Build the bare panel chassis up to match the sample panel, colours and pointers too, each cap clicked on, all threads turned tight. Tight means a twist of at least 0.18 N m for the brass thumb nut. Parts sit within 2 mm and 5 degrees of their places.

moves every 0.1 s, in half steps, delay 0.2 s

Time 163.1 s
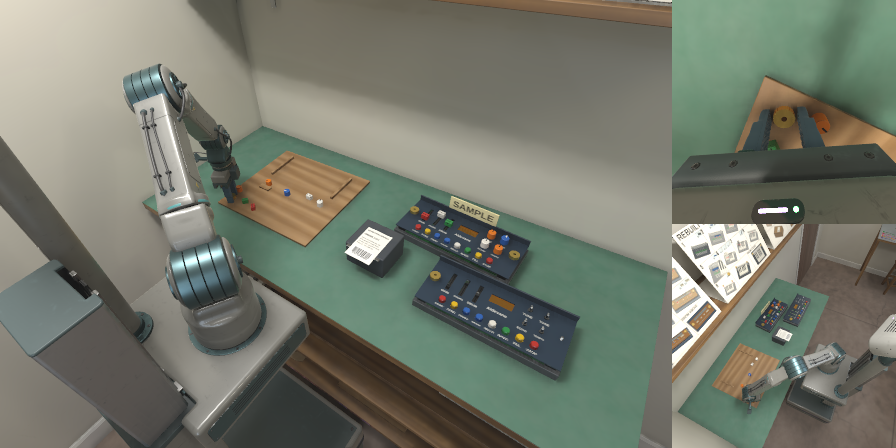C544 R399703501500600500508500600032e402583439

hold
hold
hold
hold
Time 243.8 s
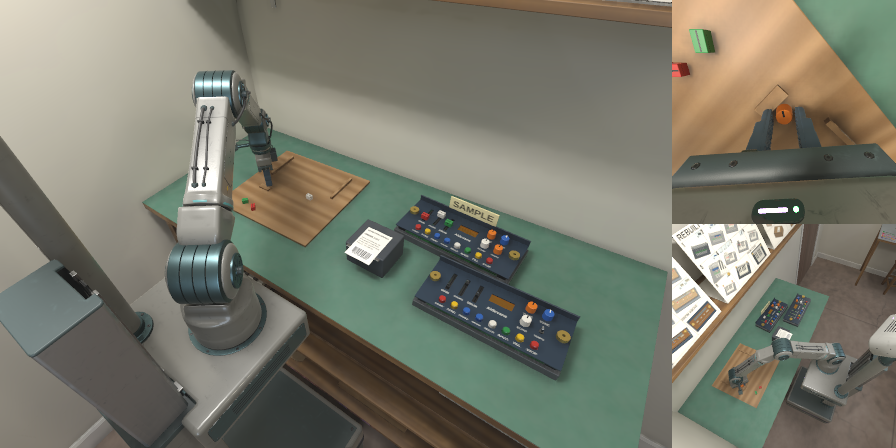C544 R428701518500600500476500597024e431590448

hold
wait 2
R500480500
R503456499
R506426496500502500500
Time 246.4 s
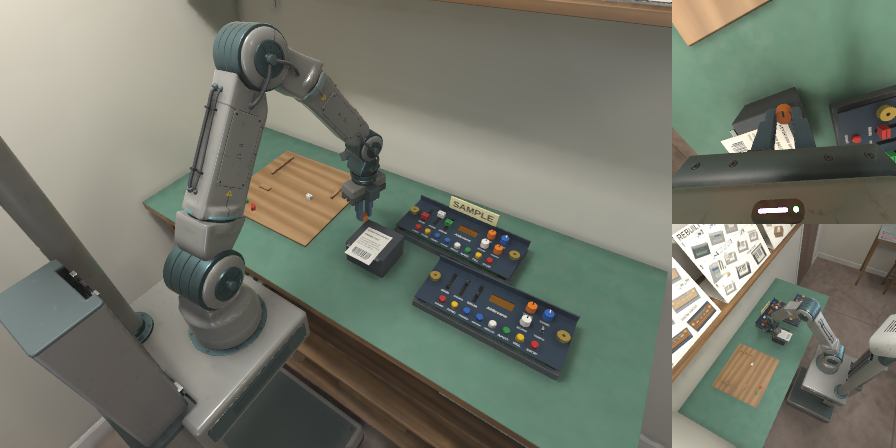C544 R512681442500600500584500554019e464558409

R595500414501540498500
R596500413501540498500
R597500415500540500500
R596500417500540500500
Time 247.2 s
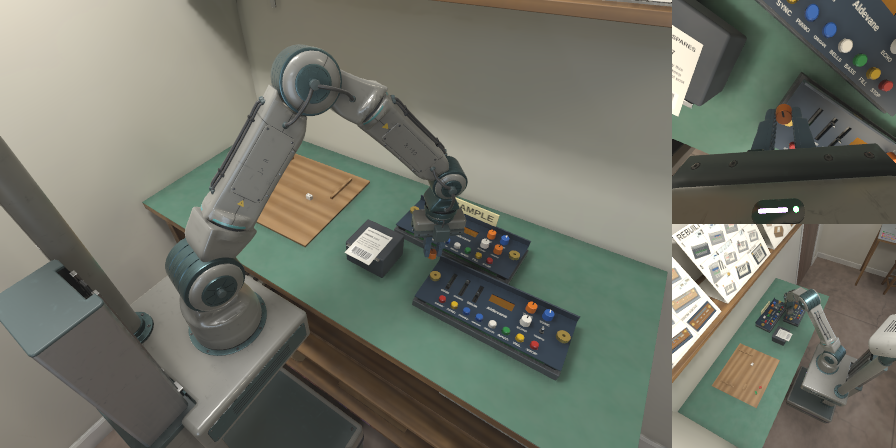C544 R553681406500600500600500497019e486566400

R595500414501542498500
R595500414500540500500
R595502414500540500500
R595502414499540497500
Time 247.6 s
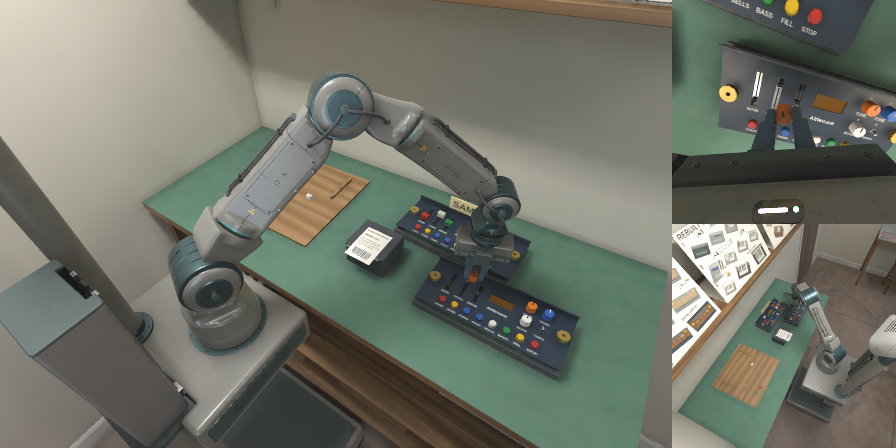C544 R573681388499600500594501467019e499576395

R595502416499540497500
R587504424501536498500
R575510434500532500500
R551518453500522500500
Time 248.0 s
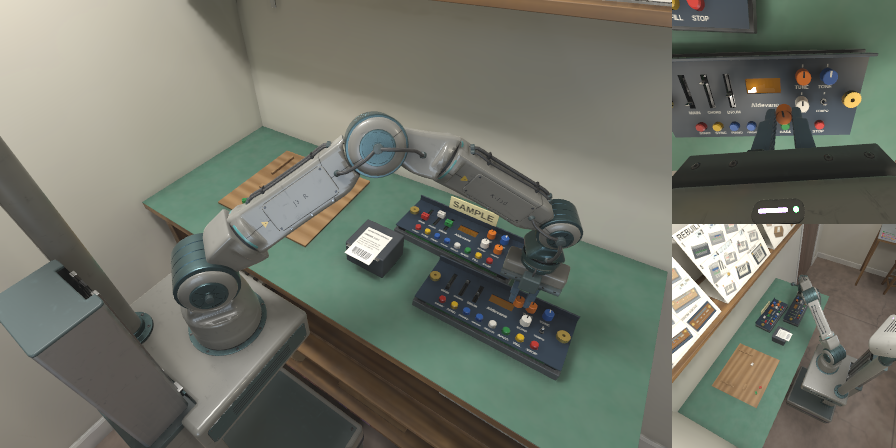C544 R593681370500600500581500441019e513591386

R530522474499512497500
R513516491
hold
R500500500500500500500
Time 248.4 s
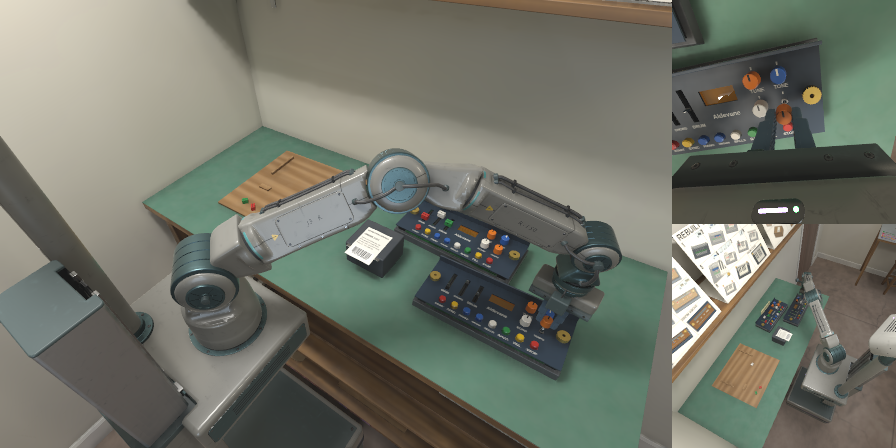C544 R600685363500600500574500433019e518600380

hold
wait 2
R497506501
R497512501500502500500
R499516502
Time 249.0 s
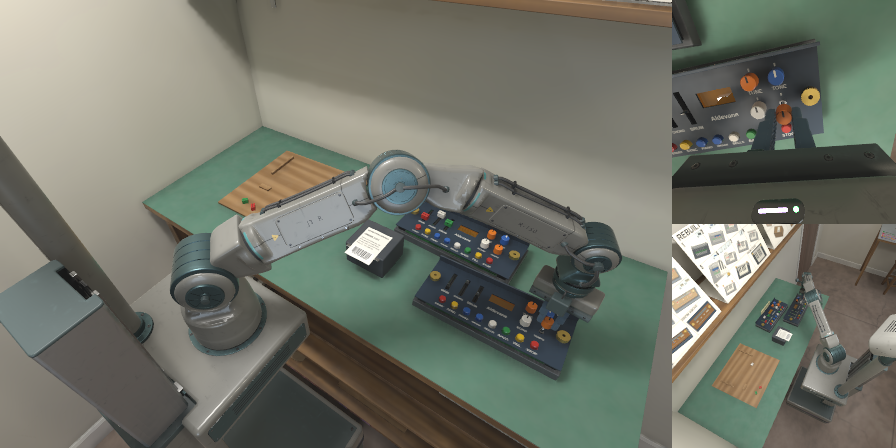C544 R600685363500600500574500433019e518600380

R500516500
R500516500
R500514500
R500516500
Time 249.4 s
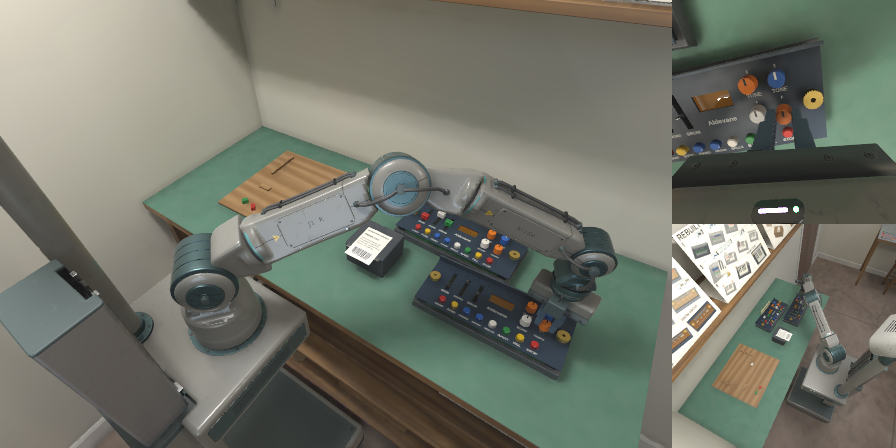C544 R600689363500600500573500432019e519602380

R500518500
R498518499
R498516499
hold
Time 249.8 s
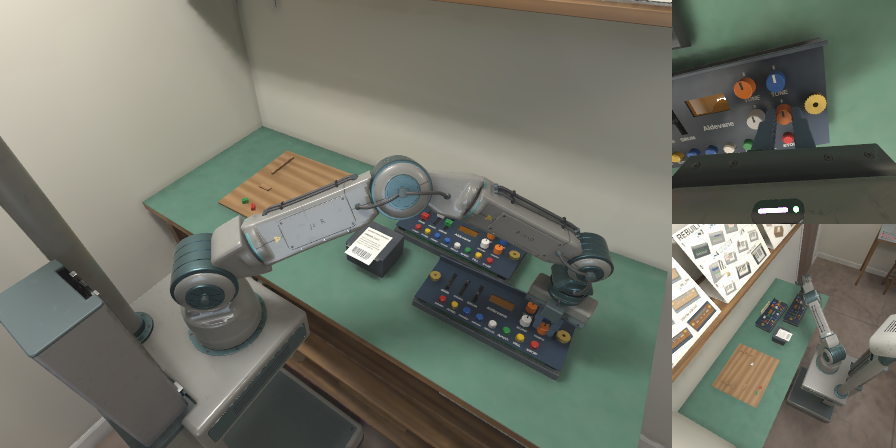C544 R600692364500600500573500432019e519603380

hold
R500506500
R500498500
R500496500
hold
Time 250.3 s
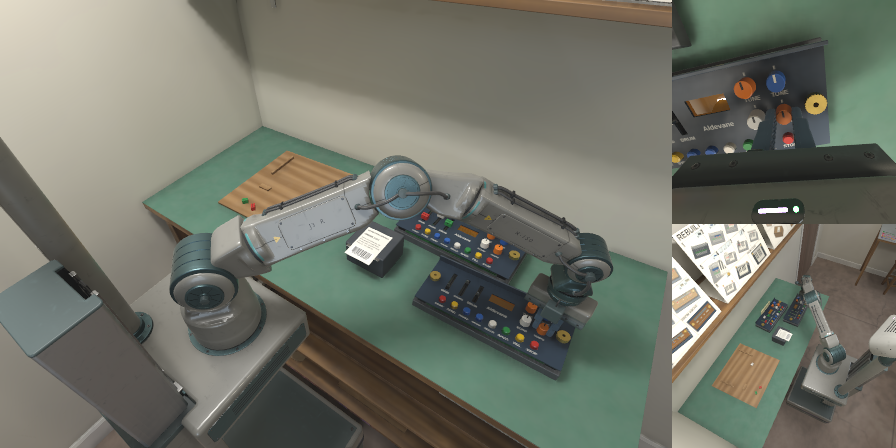C544 R600692364500600500573500432019e519603380

hold
R500498500500500500510
R500500500500500500505
hold
hold
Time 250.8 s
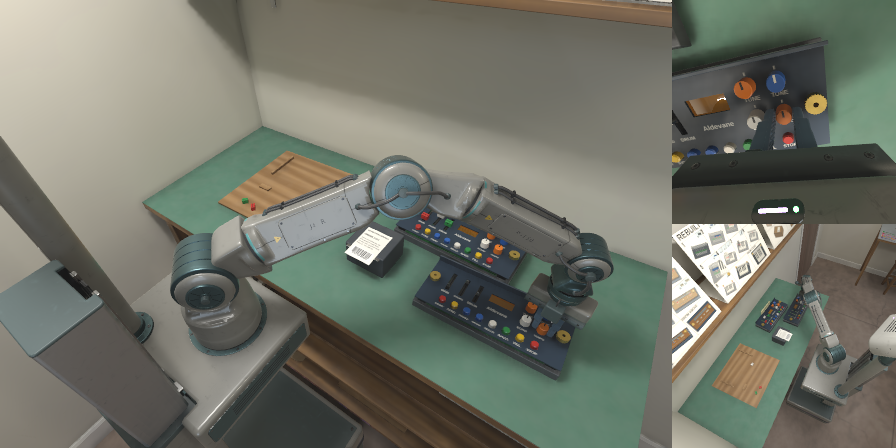C544 R600692364500600500573500432029e519603380

hold
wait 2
R495480502500498500500
R485462508500494500500
R458458529500484500500
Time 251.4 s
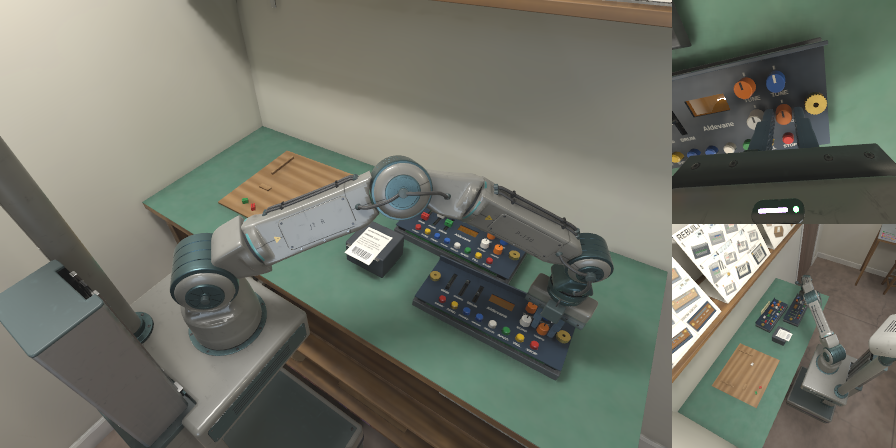C544 R600692364500600500573500432024e519602381

R428468550500472500503
R405480566500464500500
R393492571500460500500
R390498574499458502500
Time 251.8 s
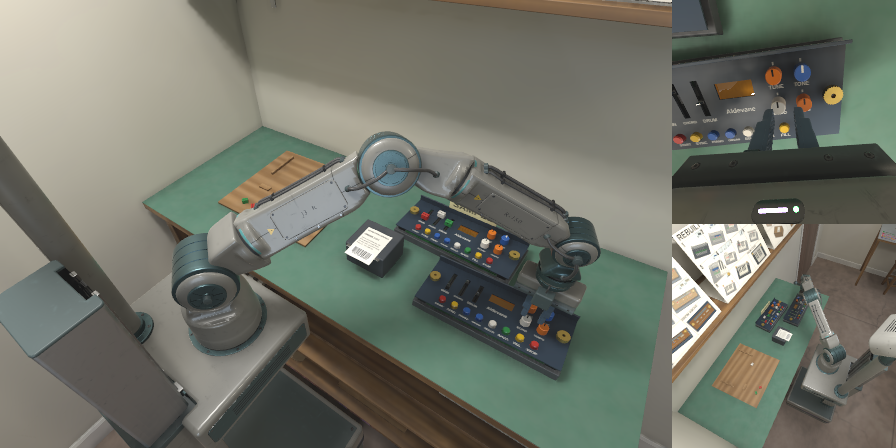C544 R589684371500600500583500444027e509586388

R390498574499456502500
R390498574499456502500
R390500574500458500500
R390500574502458501500
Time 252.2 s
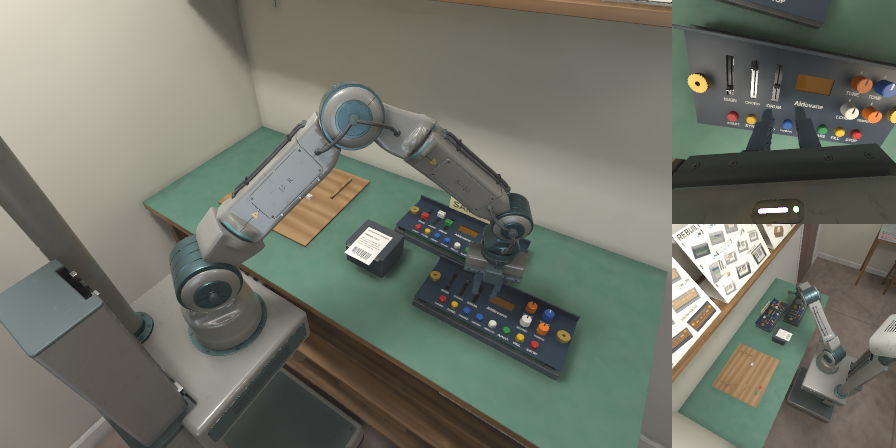C544 R566684387500600500596500472027e494571396

R390498574501458503500
R390498574499458502500
R390500574499458502500
R390500574500458500500
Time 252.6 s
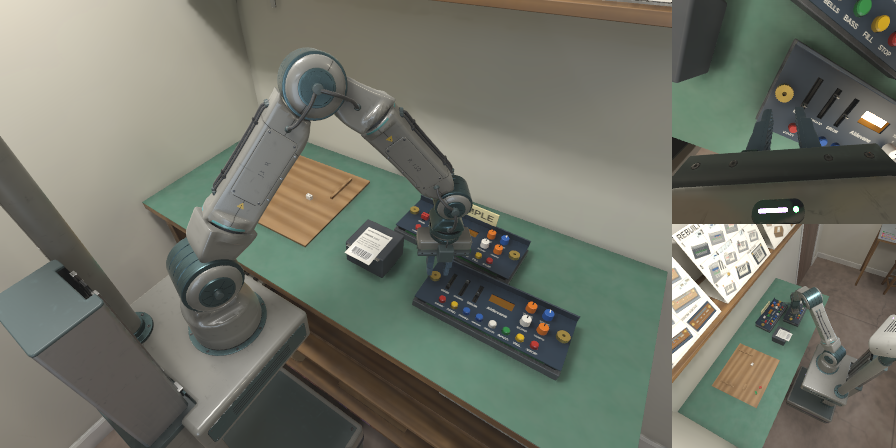C544 R543684403500600500600500503027e480561399

R391500572500456500500
R391498572499456502500e446476506
R390498574499458502500
R392500575502458501500
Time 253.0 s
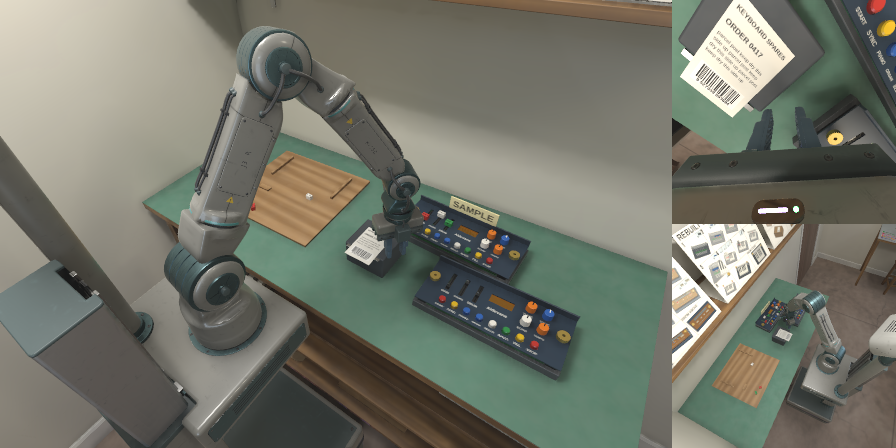C544 R520684418501600500594499534027e467555402

R390500574502458501500
R390500574499458502500
R391500572499458502500
R390500574500458500500
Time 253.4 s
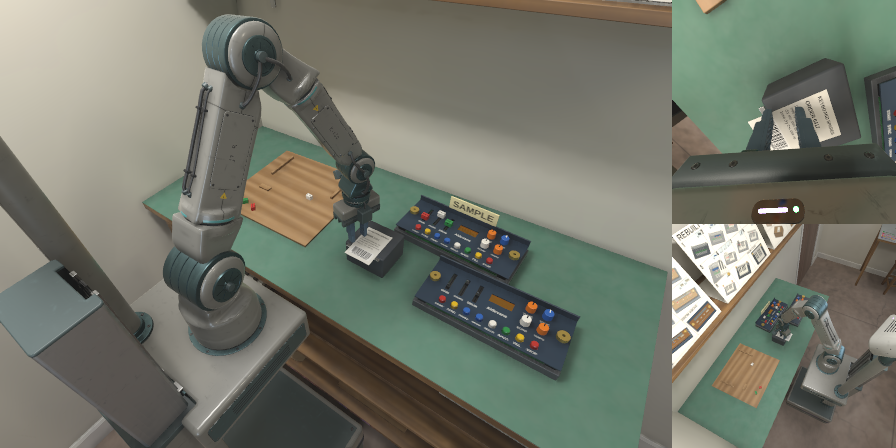C544 R496684434500600500579500562027e456552405

R391500572500458500500
R390500574502458501500
R392500575501458503500
R392500575499456502500
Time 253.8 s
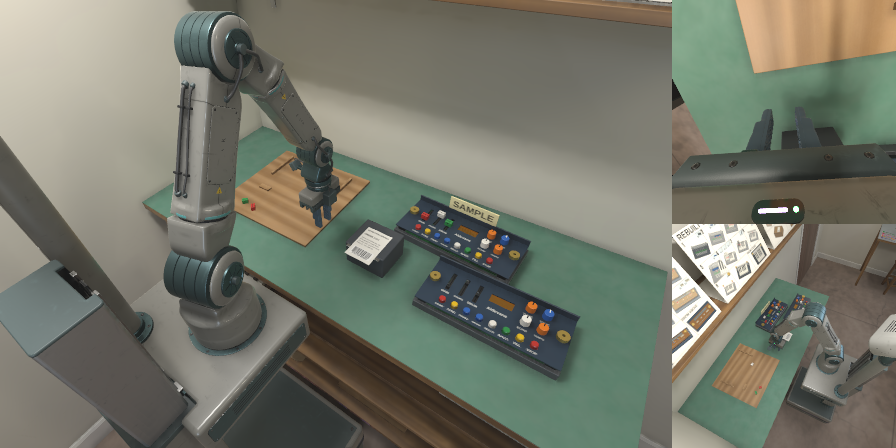C544 R473684450501600500556500583027e445552410

R390500574500456500500
R391500572502458501500
R391500572502458501500
R393500573500458500500
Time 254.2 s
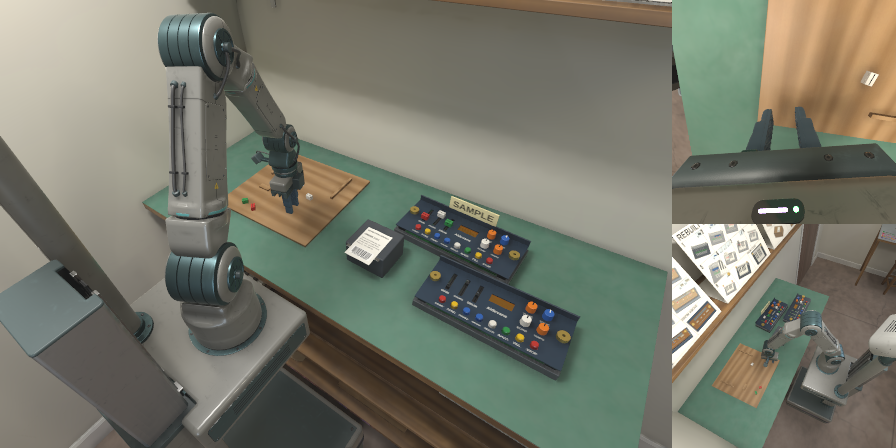C544 R450684466500600500527500596027e436555416

R393504573500458500500
R404520563499464502500e474536545
R425536551501470503500
R460544530502482501500
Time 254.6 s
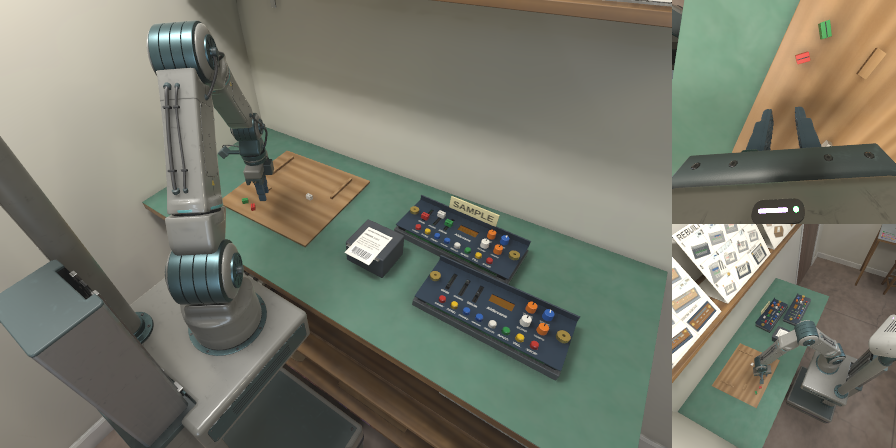C544 R427684482501600500497500600027e428561425

R483540512
R496524500
hold
R503502499
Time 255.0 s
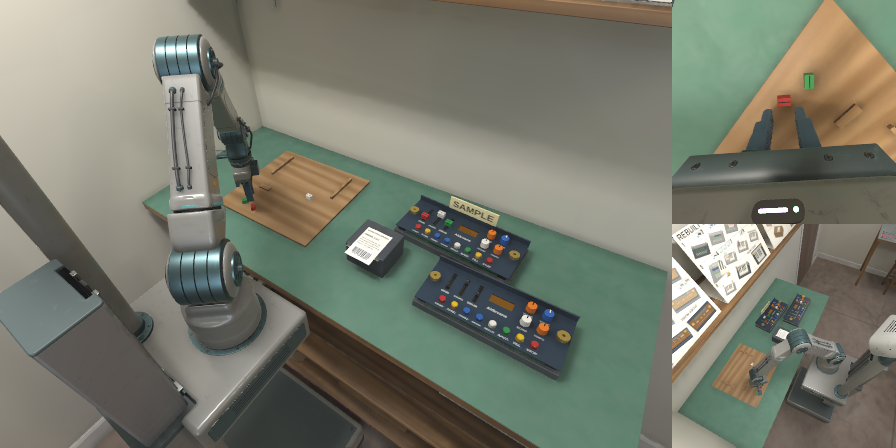C544 R419693487500600500486500599027e426567431

hold
R500500500
hold
hold
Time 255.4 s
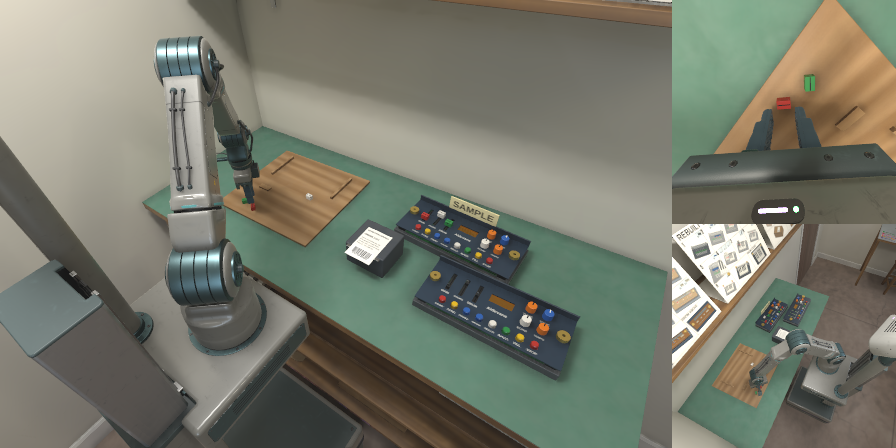C544 R419693487500600500486500599027e426567431

hold
R500520500
R500540500
R500548500
R500542500
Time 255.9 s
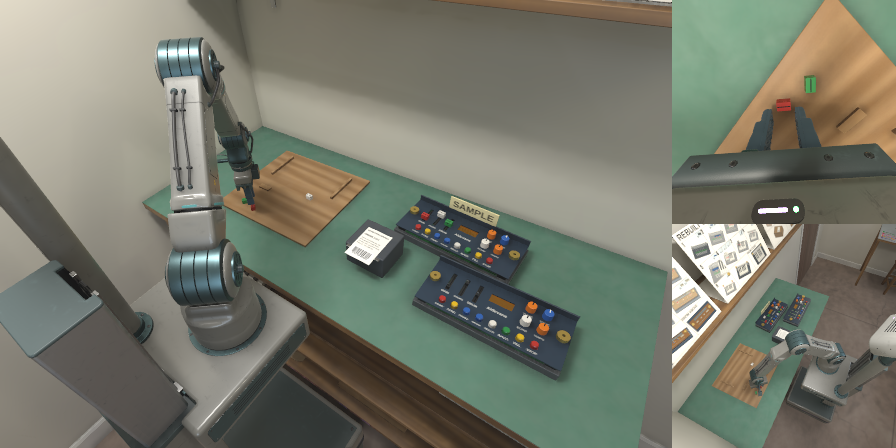C544 R419697487500600500486500599027e425570434

R501524498
hold
hold
R500500500500500500473
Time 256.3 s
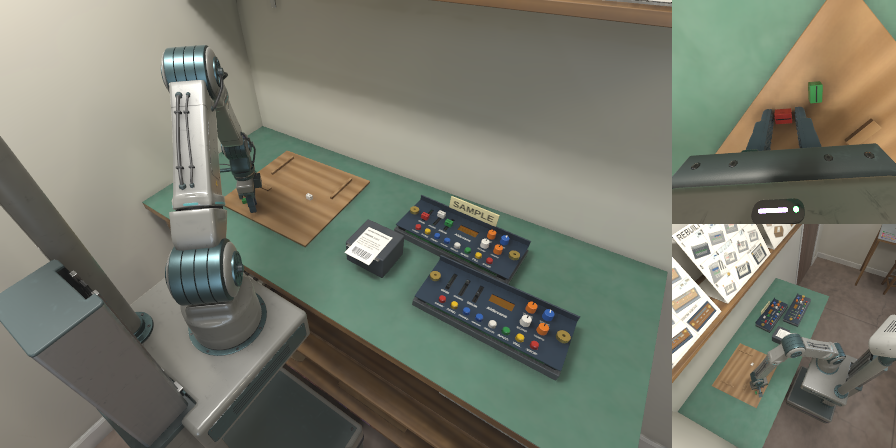C544 R419703487500600500486500599027e425573437

R500500500
hold
hold
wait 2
R500480500
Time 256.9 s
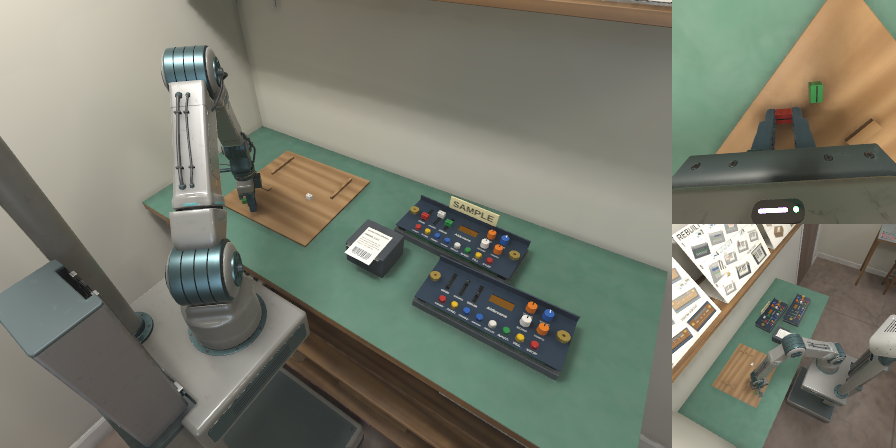C544 R419703487500600500486500599019e425573437

R500456500
R506426496
R517410488500498500500
R548424468499492502500
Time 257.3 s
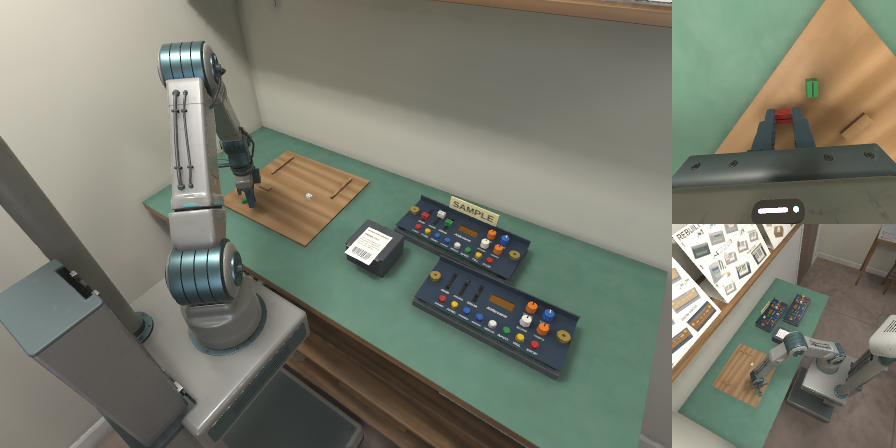C544 R419694487500600501486499599019e426568432

R581452445497486501500
R603480436498484499500
R607494431500482500500
R607500429500482500500
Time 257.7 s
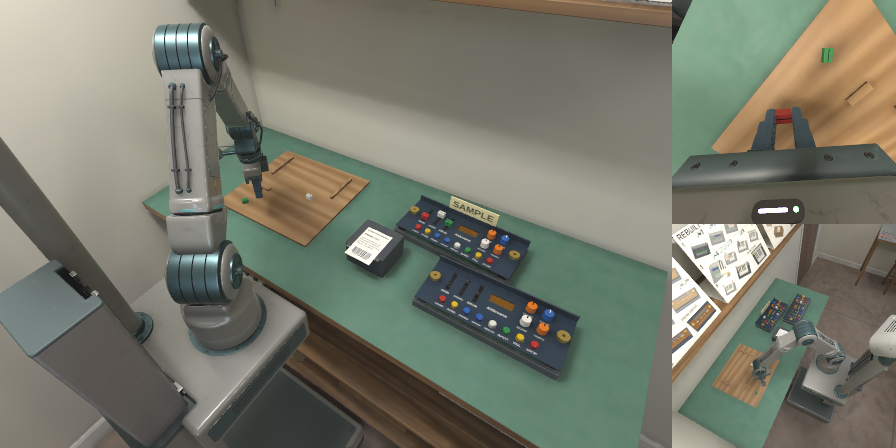C544 R434683477500600500478500597019e434558420

R608500429500482500500
R608498429498482499500
R607498429498482499500
R607500429500482500500
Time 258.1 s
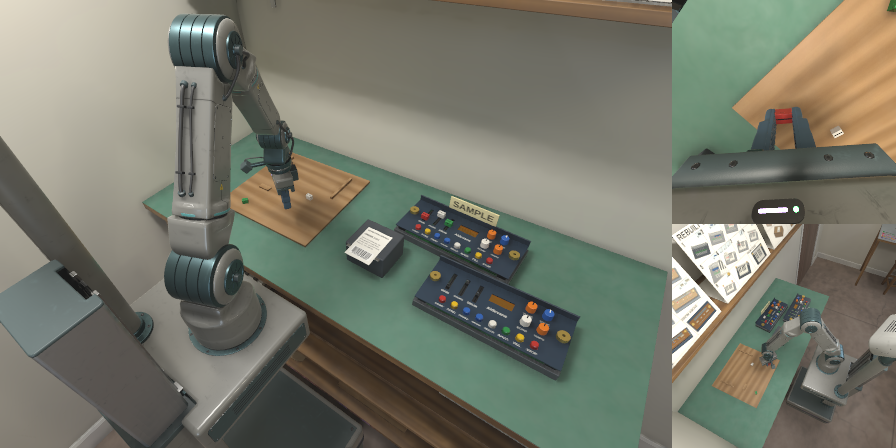C544 R457683462500600500465500594019e446553411

R608500429500482500500
R608500429500482500500
R608500429500482500500
R608500429500482500500
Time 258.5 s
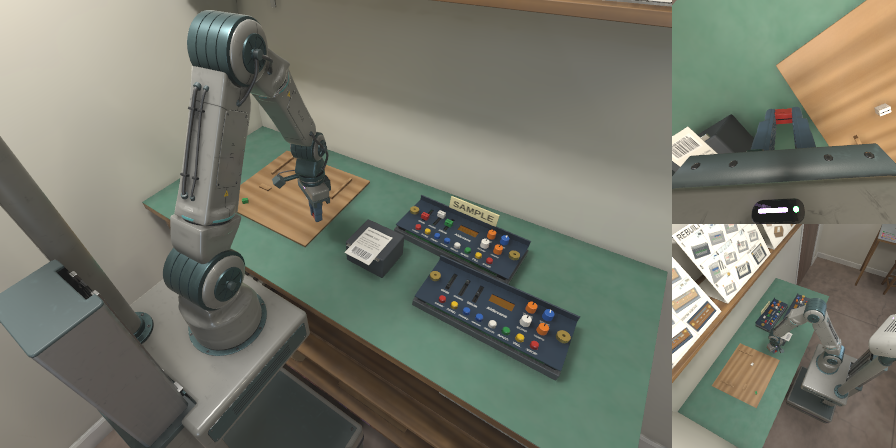C544 R480683447499600500453499588019e458552403

R608500429498482499500e557504458
R607500429498482499500
R608500429501482498500
R608500429501482498500
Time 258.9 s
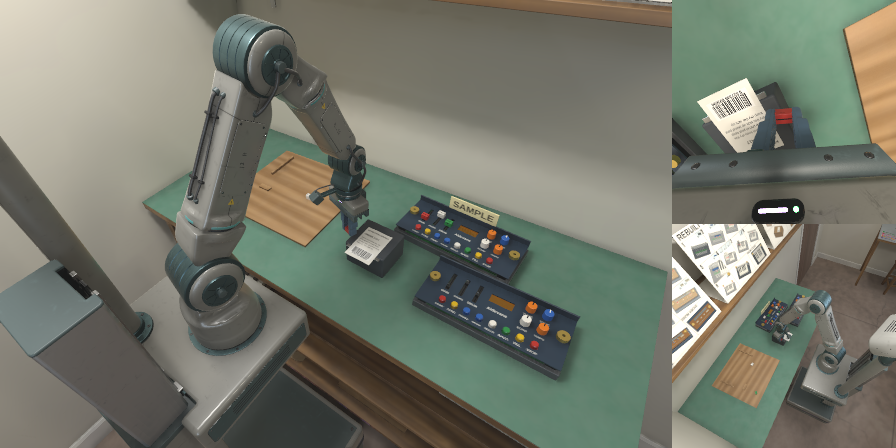C544 R503683432499600500441500581019e470553394

R607500431500482500500
R607502431500482500500
R608502429501482498500
R608500429501482498500
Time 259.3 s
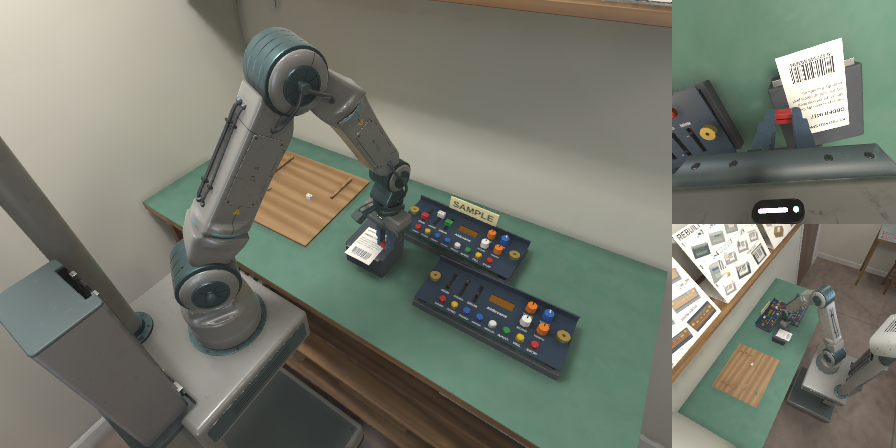C544 R526683417499600500431499572019e481556385

R606500430500482500500
R599504436500484500500
R586510443501486498500
R558518461499490497500
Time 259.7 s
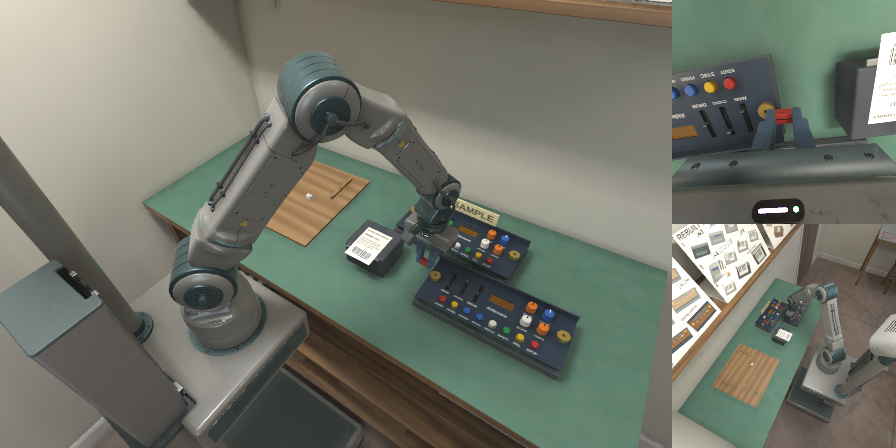C544 R548683402499600500422499563019e492563376

R532522480498494499500
R512516493
R504506497
hold
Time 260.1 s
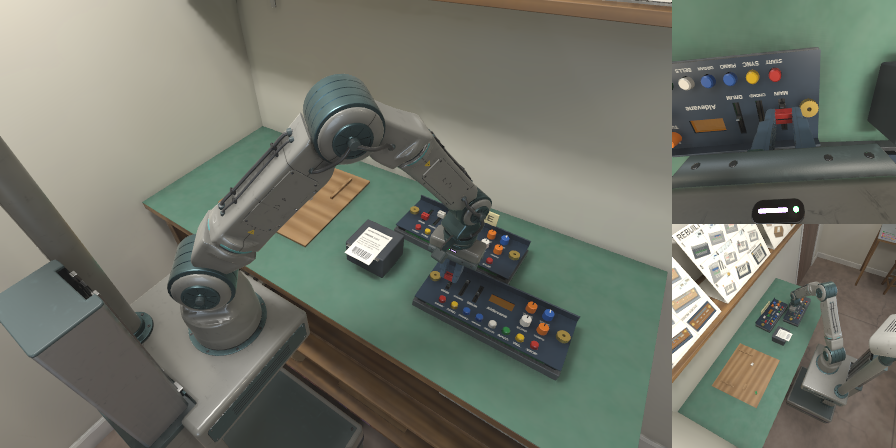C544 R556687396499600500419500559019e498568373

hold
hold
R501508503
R503516504
R503520504
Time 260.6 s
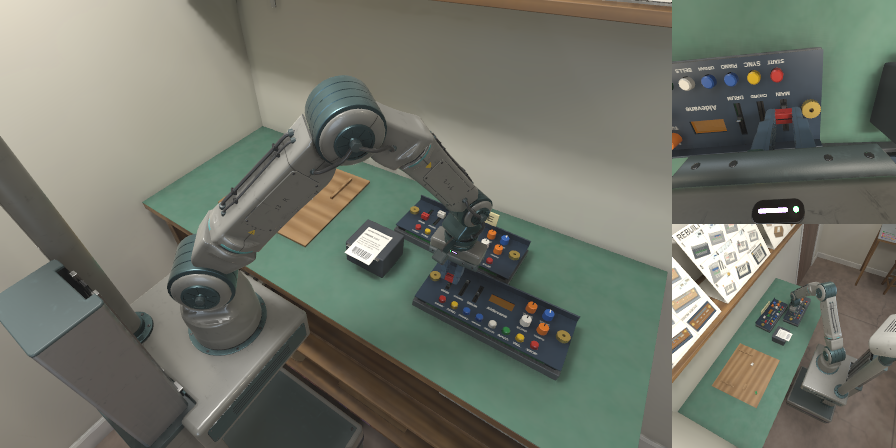C544 R556687396500600500419500559019e498568373

R502520501
R500514500
R500510500
R500508500
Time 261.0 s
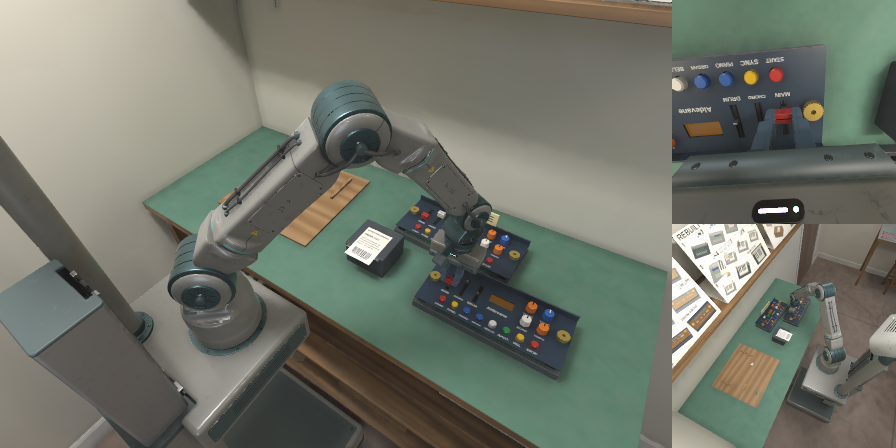C544 R557691396500600500419500559019e500570374

R498508499
hold
R500502500
hold
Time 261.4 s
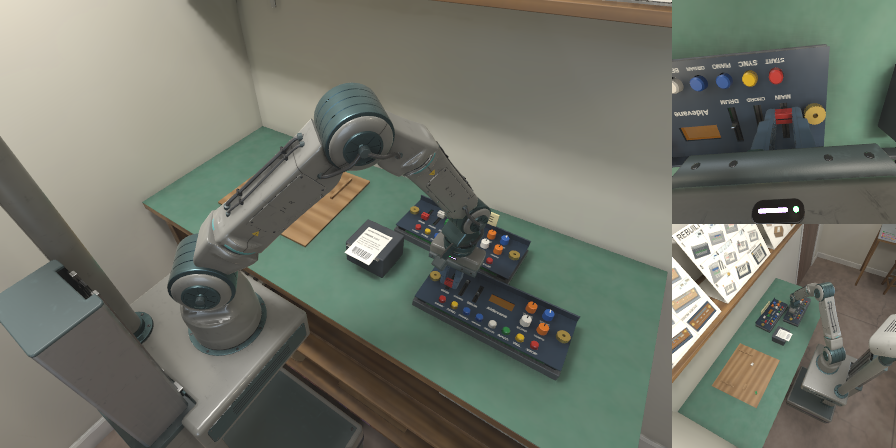C544 R557693396500600500419500559019e501571374

hold
R500504500
R500510500
R500512500
R500514500
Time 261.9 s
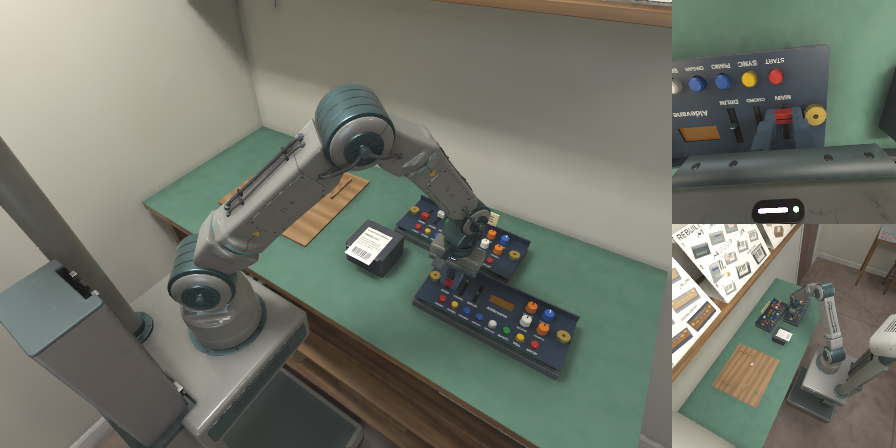C544 R557694396500600500419500559019e501571374

hold
R500512500
R500504500
R500496500
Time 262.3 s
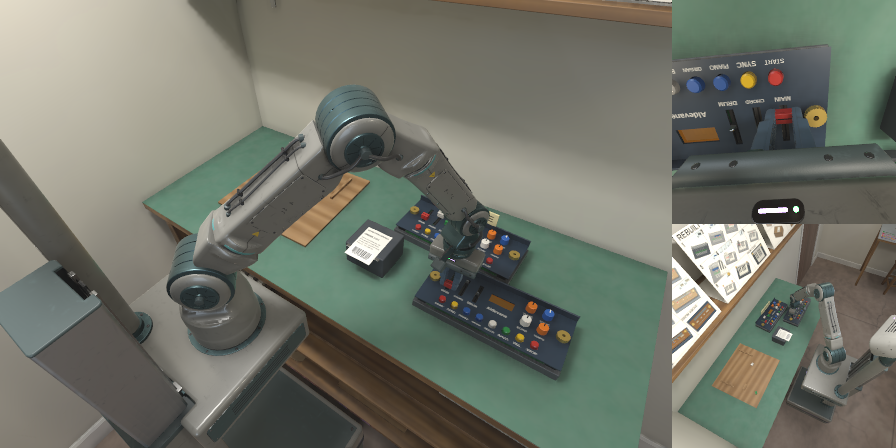C544 R557694396500600500419500559019e502572374

hold
R500494500
hold
hold
